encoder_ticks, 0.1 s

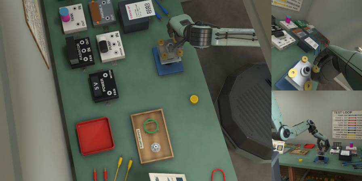R joints 31 15 83 -36 -87 73, 480 -374 136, 0 0 -100, -27 -96 0, 30, tips 19 31 149, 30 81 150, 8 81 150, -13 48 80. Torso joints 825. Base. Camera 1051 163 1591, -20 -29 -94, -83 56 1
2402,2220,2988,1644,1054,2879,30,19,31,149,30,81,150,8,81,150,-13,48,80,825,0,0,2048

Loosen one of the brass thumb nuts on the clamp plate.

2402,2220,2989,1644,1054,2879,26,19,35,149,30,77,150,8,78,150,-13,48,80,825,0,0,2048
